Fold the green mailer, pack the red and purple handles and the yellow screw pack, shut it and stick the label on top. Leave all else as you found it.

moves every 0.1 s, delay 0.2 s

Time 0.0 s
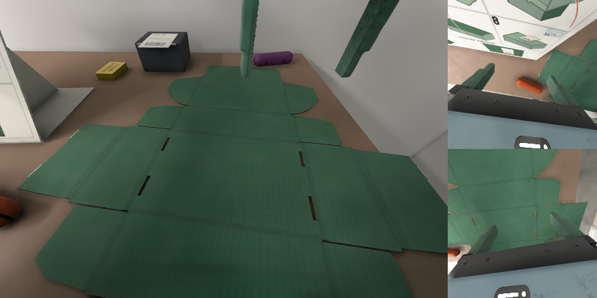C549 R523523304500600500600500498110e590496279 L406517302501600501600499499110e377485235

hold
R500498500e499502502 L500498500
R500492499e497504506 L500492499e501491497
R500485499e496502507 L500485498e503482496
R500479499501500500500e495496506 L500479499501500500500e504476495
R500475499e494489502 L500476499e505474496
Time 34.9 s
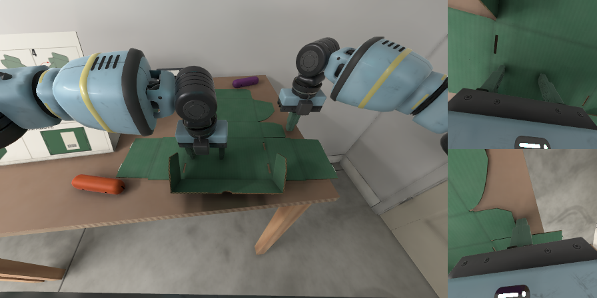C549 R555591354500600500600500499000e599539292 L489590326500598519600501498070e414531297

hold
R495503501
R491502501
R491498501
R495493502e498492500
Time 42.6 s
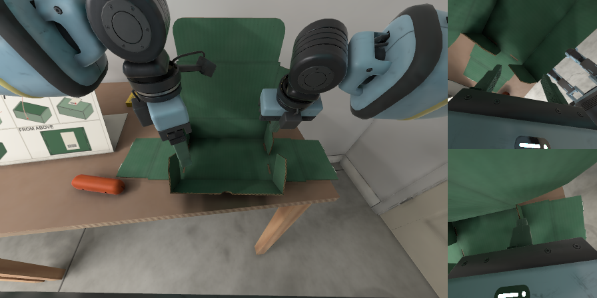C549 R534573335500592538600501499000e605527287 L477564309501600504539504408083e402522291

L493503493499518501500
L493504495499517501500
L494509497499513500500
L495514498499509500500
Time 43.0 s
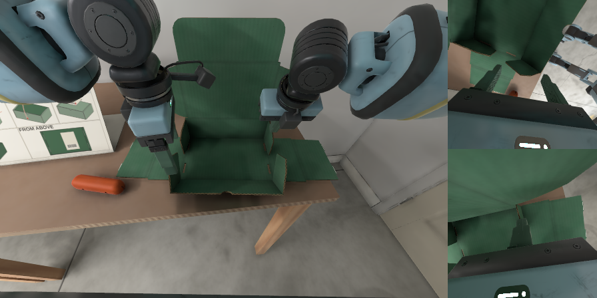C549 R534573335500592538600501499000e605527287 L474565306500600502513502401083e399525290

L497517500499505500500
L499517502
L500511508
L501503515e503498501
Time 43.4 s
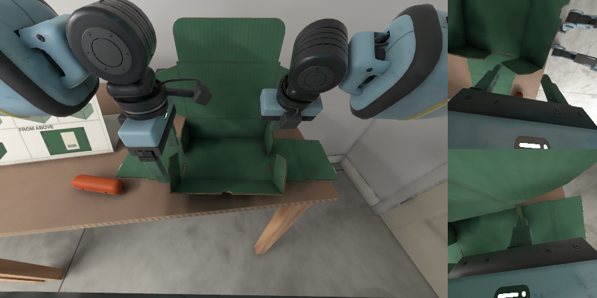C549 R534573335500592538600501499000e606527287 L472569304500600501498501400083e397528289

L501499520
L501498522500500500490
L500498524
L500500526
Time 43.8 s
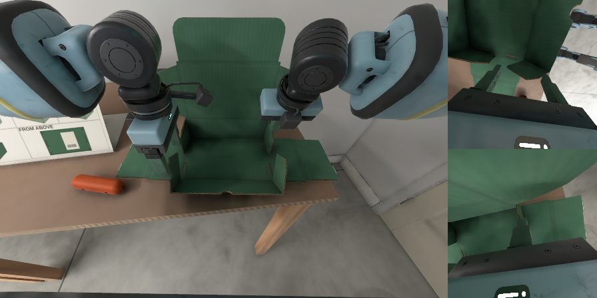C549 R533572335500592538600501499000e605527287 L472572309500600500498500400083e398529290

L500503527
L500506525
L500509522
L500511518
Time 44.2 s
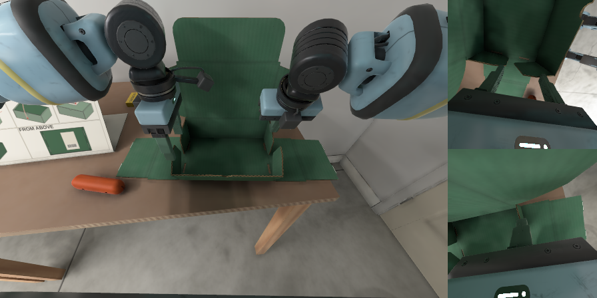C549 R533572335500592538600501499000e605527287 L473570319500600499497499400073e401529292

L500512512
R500508503499500500500 L500513508
R500503503497500500500 L500512504501500501500
R501497502494500500500
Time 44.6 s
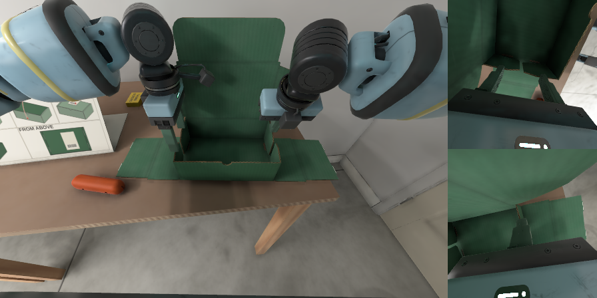C549 R533573335500592538600501499000e605527287 L473572326500600500497500400073e403531293

R505490499490500500500 L500511503
R512484495486500500500 L500511502500500500490
R523490490484500500500
R533499487483500500500
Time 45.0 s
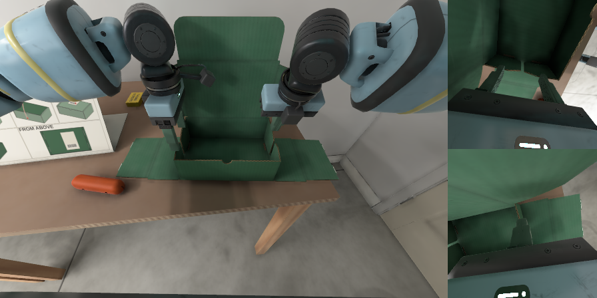C549 R534570334500595531600501499000e605526287 L473572326500600501497501400072e404531293

R539506487484500500500
R540511490486500500500e521505486
R541518494
R542524499
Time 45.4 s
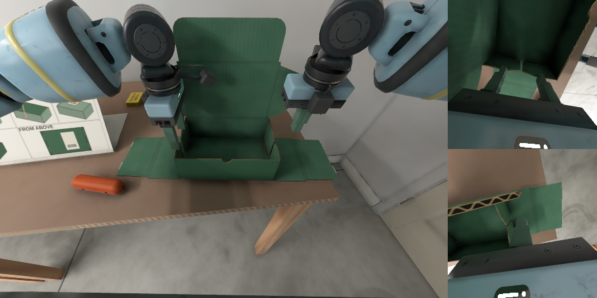C549 R547568329499600508600501499000e611527284 L473572326500600501497501400062e403531293

R542528501499500500500
R541527502
R536525502
R530523501
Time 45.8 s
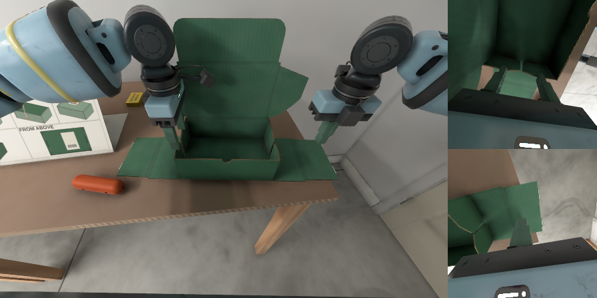C549 R565578327499600501600501499000e622533275 L473573326500600501497501400062e403531293

R519520501
R509518502
R504516502
R501514502e501501499
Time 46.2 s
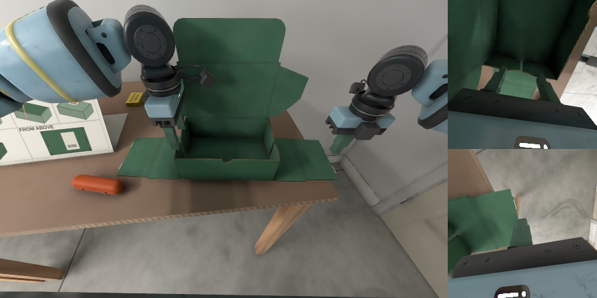C549 R578587327499600501600501499000e628538269 L473573326500600501497501400062e403531293

R500509501
hold
hold
hold
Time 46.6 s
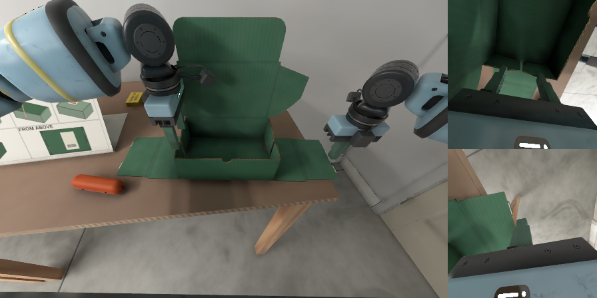C549 R579592327499600501600501499000e629538268 L473572326500600500497500400062e403531293

hold
R500501503
hold
R500502503
hold
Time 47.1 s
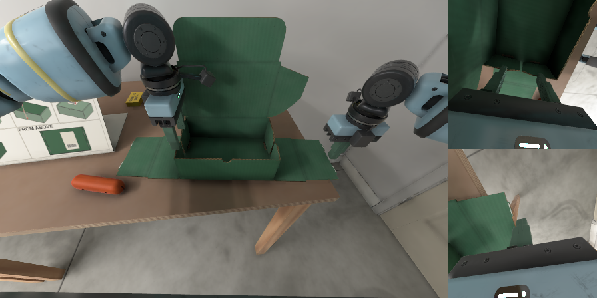C549 R579592327499600501600501499000e629538268 L473572326500600500497500400062e403531293

hold
hold
R495501502
R491500502
R493496502
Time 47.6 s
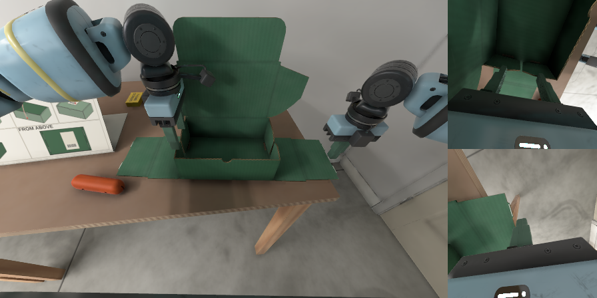C549 R579593327499600501600501499000e629539269 L473572326500600500497500400062e403531293

R496491502
R495486502
R494483502
R491480502
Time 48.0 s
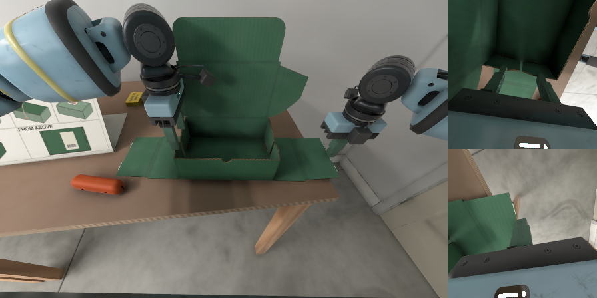C549 R577590328500600500600500498000e627538270 L473572326500600500497500400062e403531293

R487478502
R482478502
R479481502
R479485502
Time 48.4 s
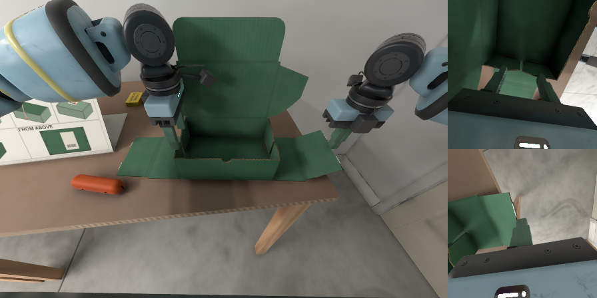C549 R573581328500600501600500498000e626535272 L473572326500600500497500400062e403531293

R482490502
R494496502
R507501502e504498496
R519506501500500500500e510501490
